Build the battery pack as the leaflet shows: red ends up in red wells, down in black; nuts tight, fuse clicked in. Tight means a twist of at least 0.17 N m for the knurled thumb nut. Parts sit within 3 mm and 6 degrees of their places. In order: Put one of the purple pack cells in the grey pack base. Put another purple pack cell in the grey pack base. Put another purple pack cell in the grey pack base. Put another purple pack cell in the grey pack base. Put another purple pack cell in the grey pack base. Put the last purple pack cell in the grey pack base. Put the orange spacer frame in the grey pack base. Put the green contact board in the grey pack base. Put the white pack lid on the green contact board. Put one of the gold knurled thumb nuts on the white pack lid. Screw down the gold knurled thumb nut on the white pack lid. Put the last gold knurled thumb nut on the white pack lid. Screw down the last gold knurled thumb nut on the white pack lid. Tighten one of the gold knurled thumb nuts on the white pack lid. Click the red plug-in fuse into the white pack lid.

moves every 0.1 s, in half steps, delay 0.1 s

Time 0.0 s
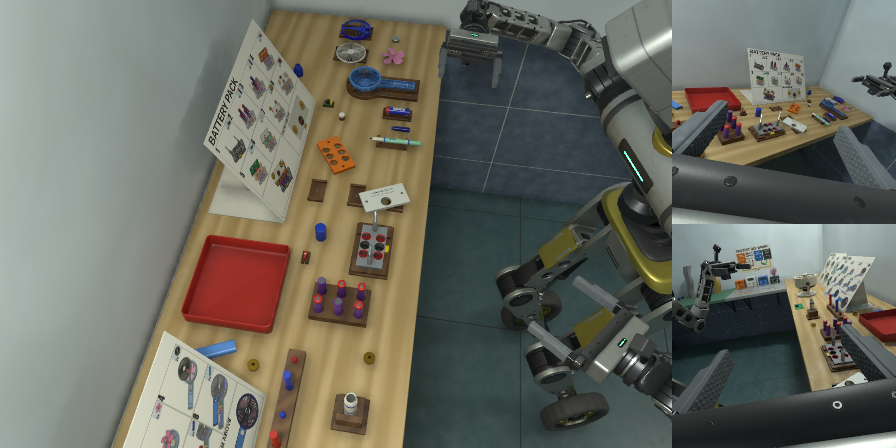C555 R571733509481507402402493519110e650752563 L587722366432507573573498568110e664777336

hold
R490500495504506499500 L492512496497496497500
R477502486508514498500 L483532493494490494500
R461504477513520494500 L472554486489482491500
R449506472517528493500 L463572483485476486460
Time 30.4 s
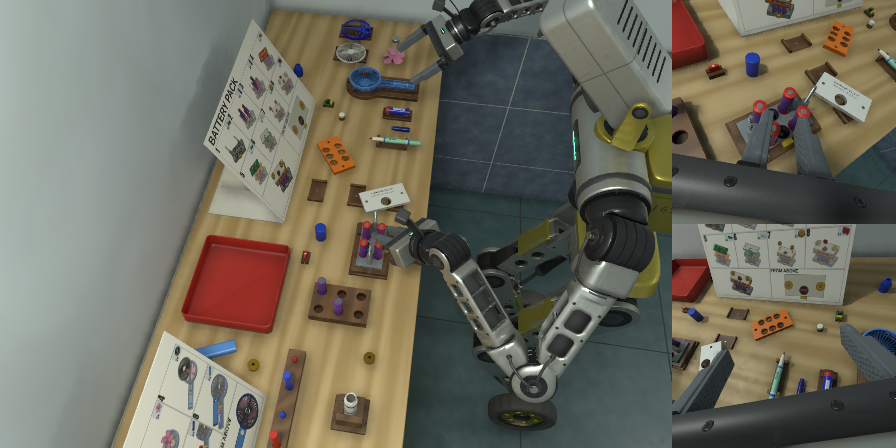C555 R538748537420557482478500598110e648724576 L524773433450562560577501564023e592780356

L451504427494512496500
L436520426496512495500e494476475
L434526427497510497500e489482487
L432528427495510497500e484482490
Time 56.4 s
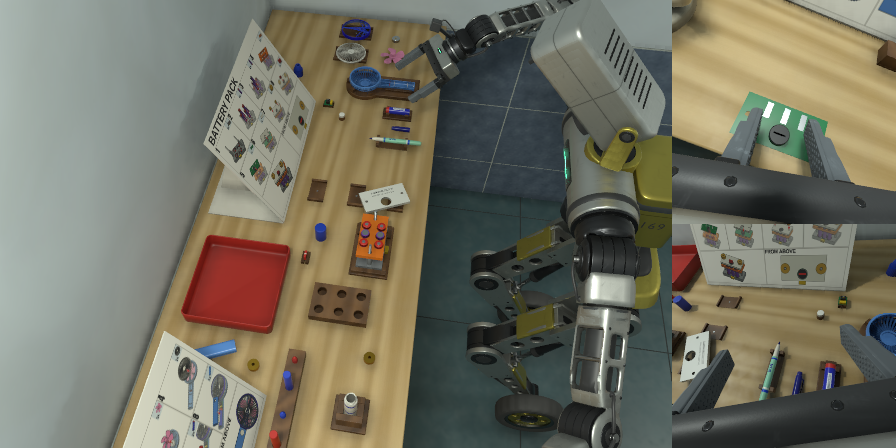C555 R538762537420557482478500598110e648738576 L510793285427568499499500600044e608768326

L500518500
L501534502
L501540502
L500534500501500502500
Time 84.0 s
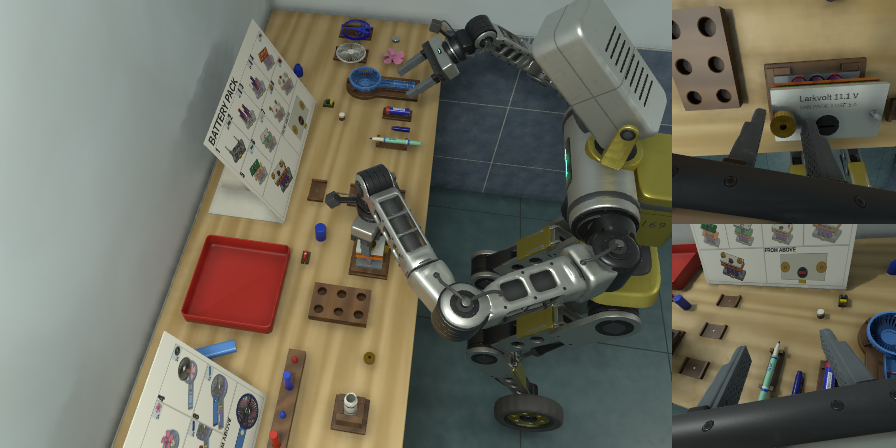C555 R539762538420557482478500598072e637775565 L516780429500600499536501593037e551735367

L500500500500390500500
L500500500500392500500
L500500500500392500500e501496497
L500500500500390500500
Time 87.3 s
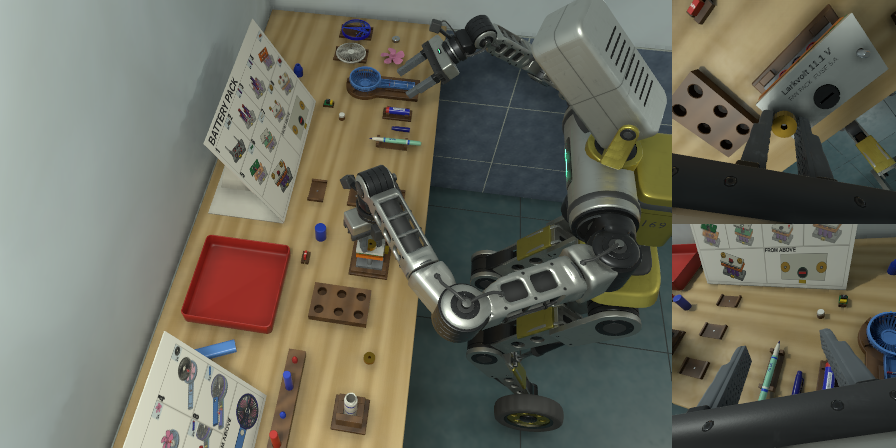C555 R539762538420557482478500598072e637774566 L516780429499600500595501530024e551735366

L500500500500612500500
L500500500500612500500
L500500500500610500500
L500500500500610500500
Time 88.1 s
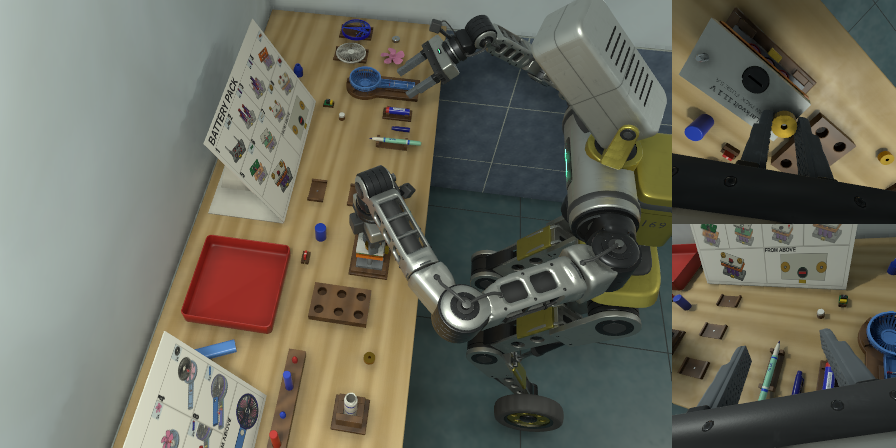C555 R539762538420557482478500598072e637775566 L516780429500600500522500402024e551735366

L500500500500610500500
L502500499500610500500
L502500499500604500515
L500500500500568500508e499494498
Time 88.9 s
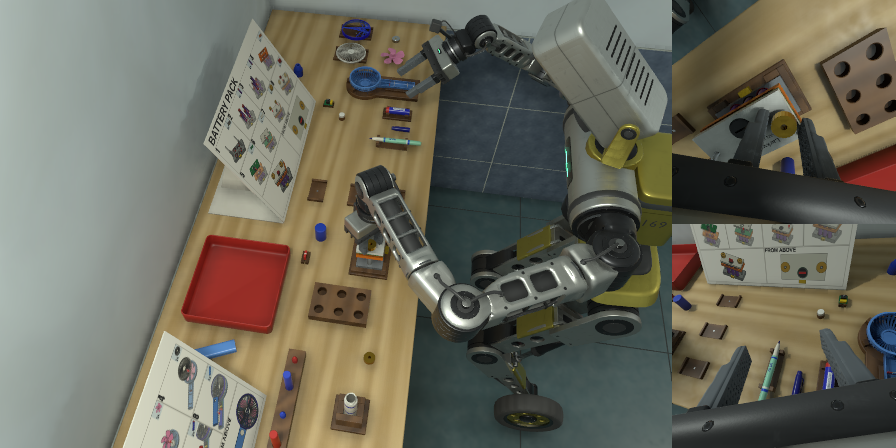C555 R539762538420557482478500598072e637774565 L516780429500600500420500440032e551734366

hold
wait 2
L500500500500454500500
L500500500500408500500
L500500500500390500500
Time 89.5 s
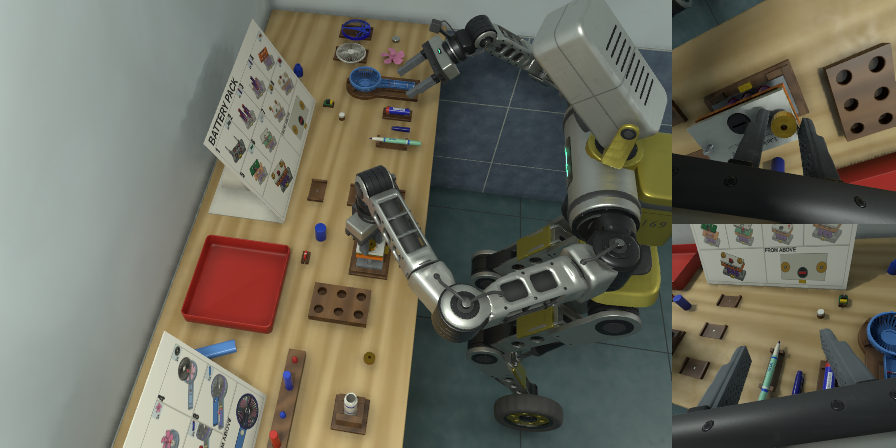C555 R539762537420557482478500598072e637774565 L516780429500600500436500423032e551735366

L500500500500388500500
L500500500500388500500
L500500500500388500500
L500500500500388500500
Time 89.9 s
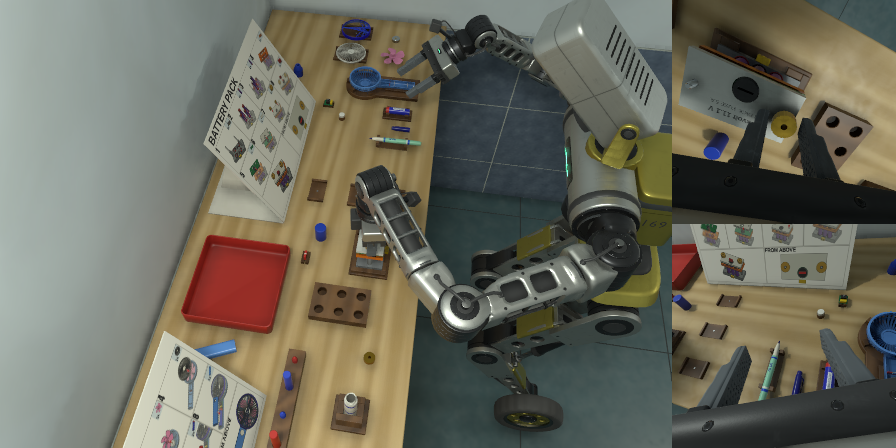C555 R539762538420557482478500598072e637774565 L516780429500600500514500401032e551735366

L500500500500390500500e499496498
L500500500500390500500
L500500500500388500500
L500500500500388500500
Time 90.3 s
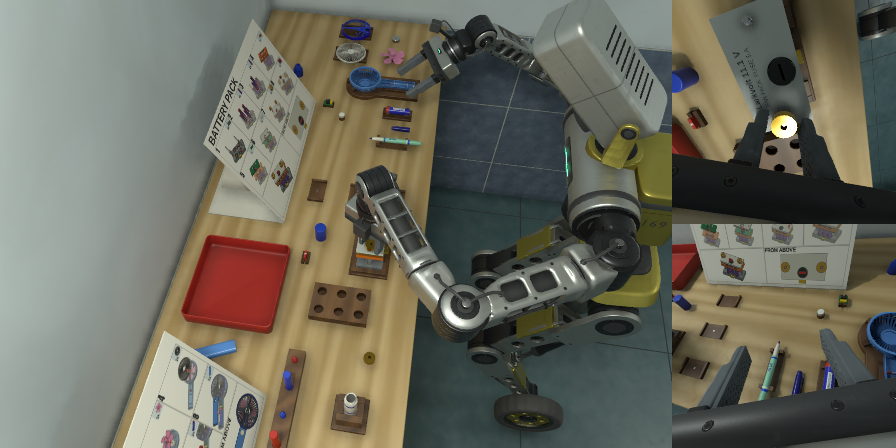C555 R539762538420557482478500598072e637774565 L516780429500600500583500444032e551735366

L500500500500388500500
L500500500500388500500
L500500500500390500500
L500500500500390500500e499496498
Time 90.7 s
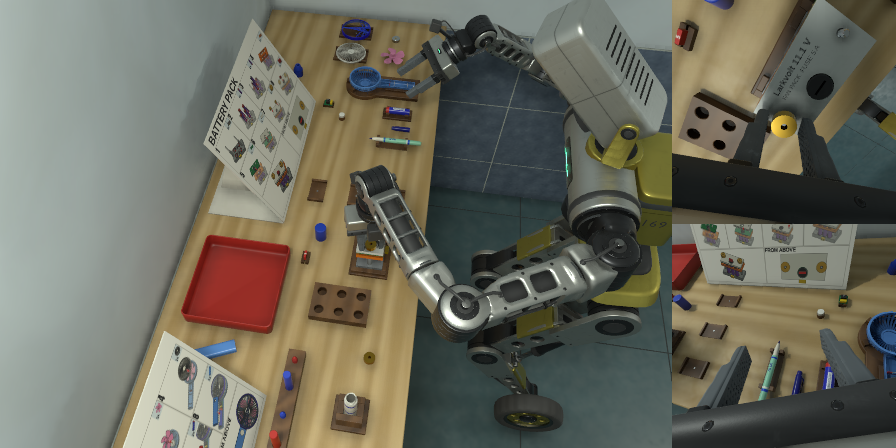C555 R539762538420557482478500598072e637774565 L516780429500600500597500524032e551735366

L500500500500388500500
L499500498500388500500
L500500500500390500500
L500500500500390500500
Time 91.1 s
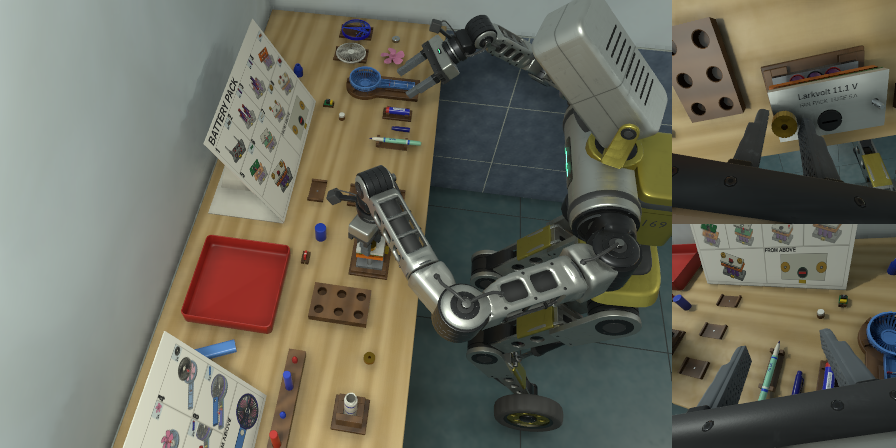C555 R539762538420557482478500598072e637774565 L516780429500600500556500583032e551735366

L500500500500388500500
L500500500500388500500
L500500500500388500500e498496501
L500500500499390498500
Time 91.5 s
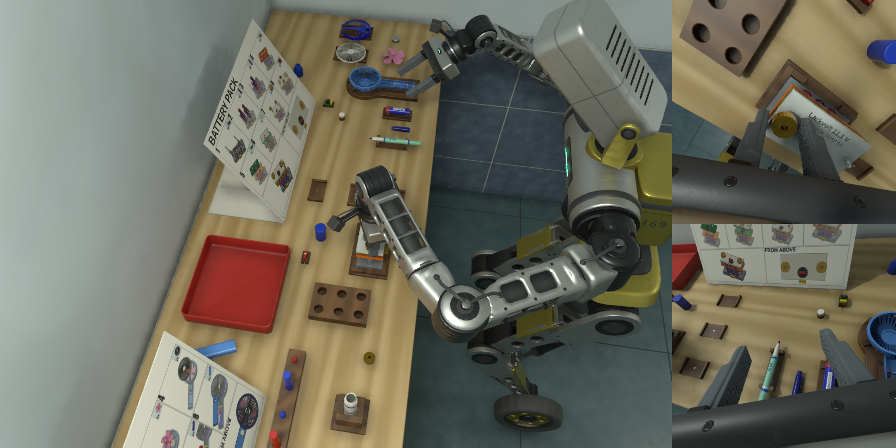C555 R539762537420557482478500598072e637774565 L516780429500600500476500597032e551735366

L500500500499390498500
L500500500500388500500
L500500500498388501500
L500500500500388500500
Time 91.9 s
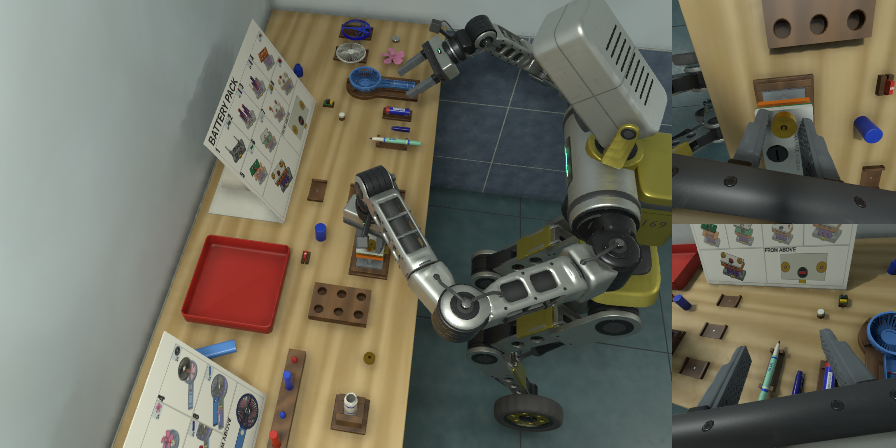C555 R539762537420557482478500598072e637774565 L516780429500600500408500538032e551735366

L500500500500396500482
L500500500500432500500
L500500500500472500500
hold
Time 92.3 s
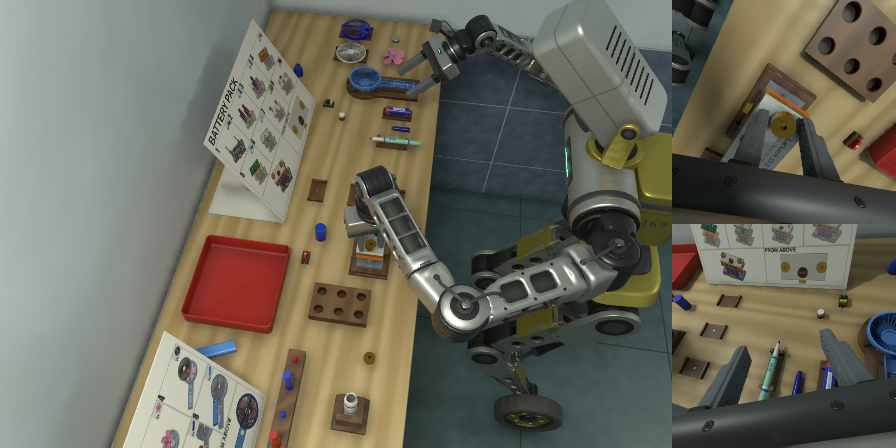C555 R539762537420557482478500598072e637774565 L516780429500600500403500478032e551735366

hold
hold
hold
hold
L500502500500546500500
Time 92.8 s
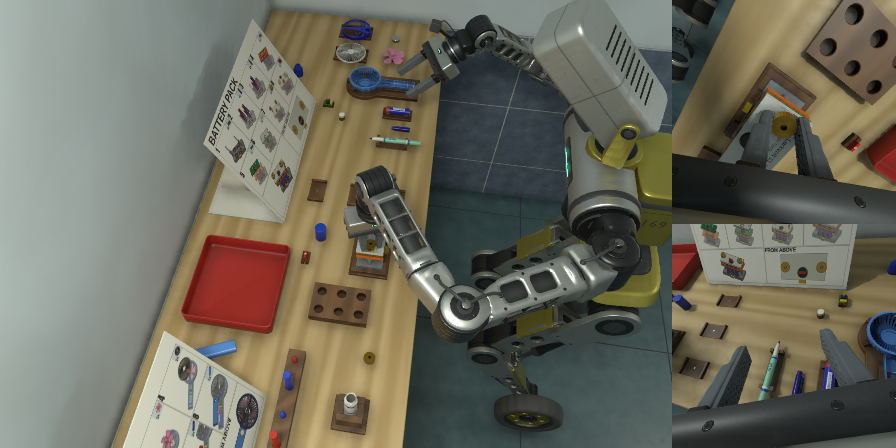C555 R539762538420557482478500598072e637774565 L516780429500600500403500477024e551735366

L500502500500592500500
L500502500500610500500e498494501
L500502500500610500500
L500502500500610500500
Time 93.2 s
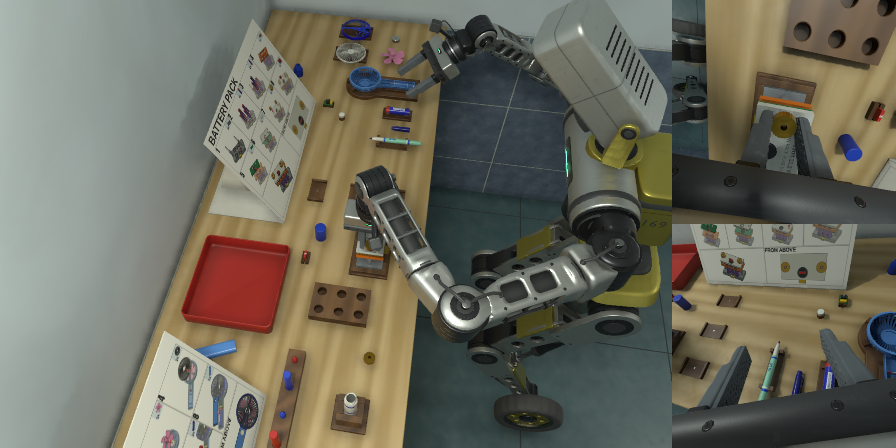C555 R539762538420557482478500598072e637774565 L516780429500600500405500531024e551735366

L500502500500612500500
L500502500500612500500
L500502500500612500500
L500502500500612500500
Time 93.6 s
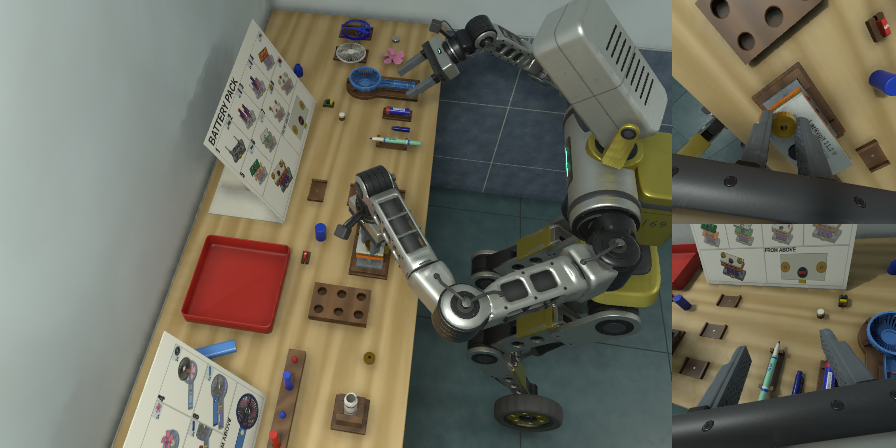C555 R539762538420557482478500598072e637774565 L516780429500600500449500586024e551734366

L502502499500612500500
L502502499500612500500
L500502500500610500500
L499502498500610500500
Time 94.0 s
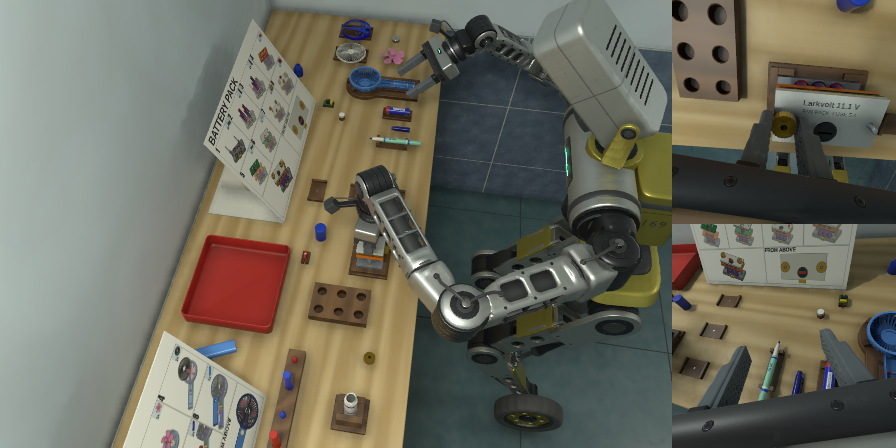C555 R539762538420557482478500598072e637774565 L516780429500600500540500592024e551735366

L499502498500612500500
L499502498500612500500
L499502498500612500500
L499502498500610500500
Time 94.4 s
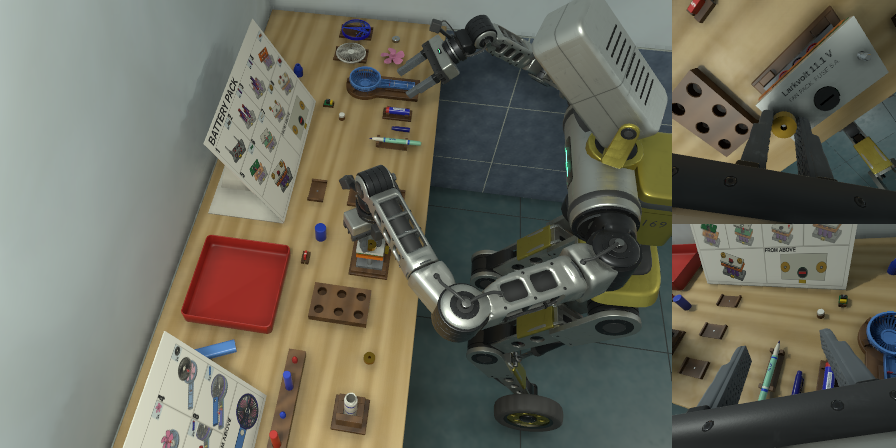C555 R539762538420557482478500598072e637774565 L516780429500600500591500541024e551735366

L499502498500610500500
L499502498500612500500
L499502498500612500500
L499502498500610500500
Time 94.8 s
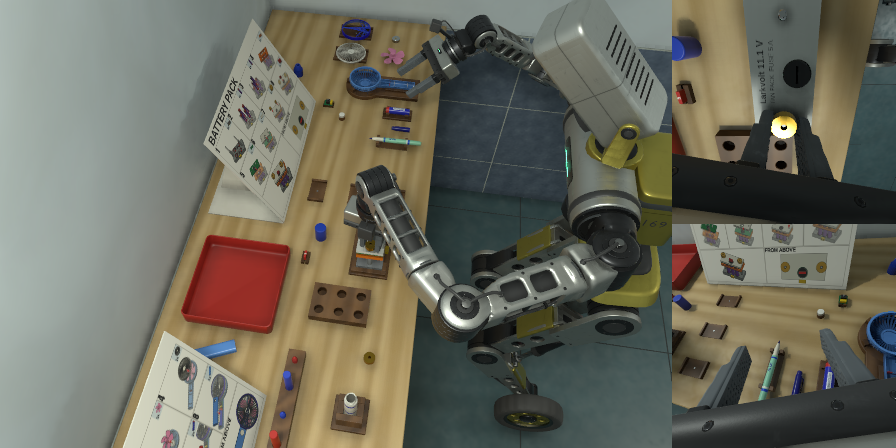C555 R539762538420557482478500598072e637774565 L516780429500600500587500451024e551735366

L499502498500610500500
L499502498500612500500
L499502498500612500500
L497502499500612500500
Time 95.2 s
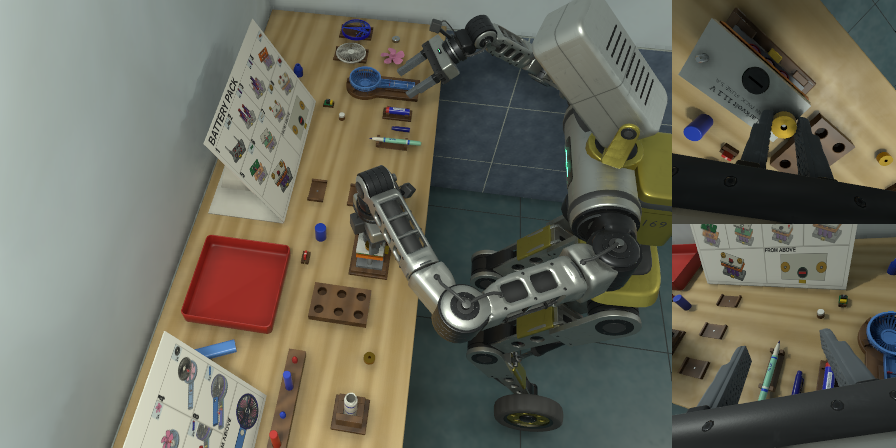C555 R539762538420557482478500598072e637774565 L516780429500600500532500405024e551735366

L498502501500612500500
L500502500500610500500
L500502500500604500514
L500502500500568500508
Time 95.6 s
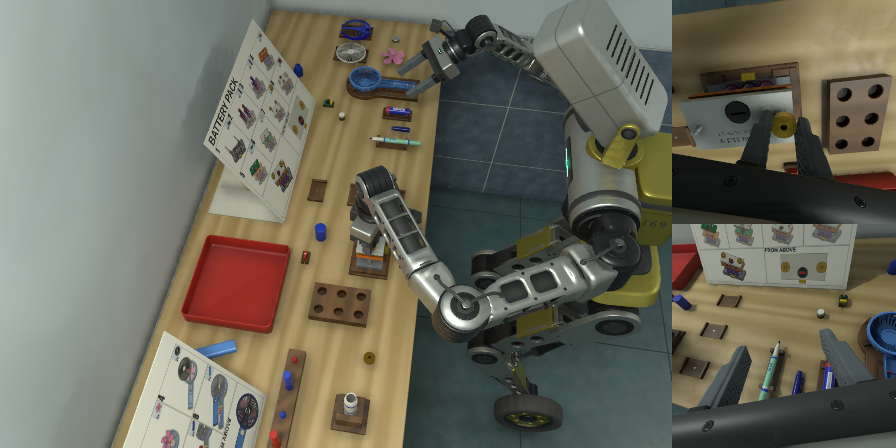C555 R539762537420557482478500598072e637774565 L516780429500600500443500418024e551735366

L500500500500528500500
L500498500500508500500
hold
hold
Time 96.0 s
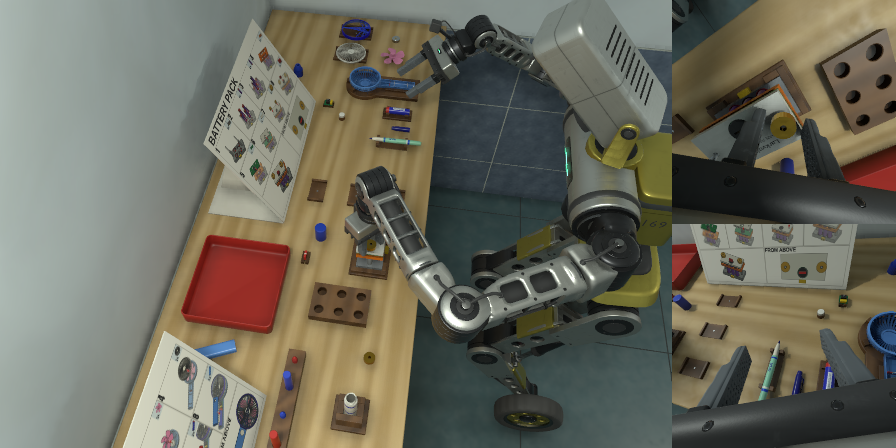C555 R539762537420557482478500598072e637774565 L516780429500600500420500440036e551735366

hold
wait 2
L500500500500454500500
L500500500500406500500e498494501
L500500500500390500500
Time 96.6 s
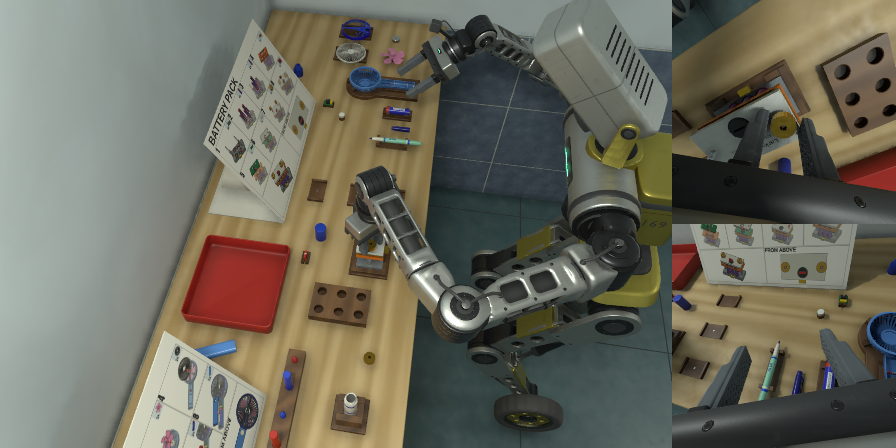C555 R539762538420557482478500598072e637774565 L516780429500600500428500430032e551735366

L498500501500390500500
L498500501500388500500
L500500500500388500500
L500500500500388500500
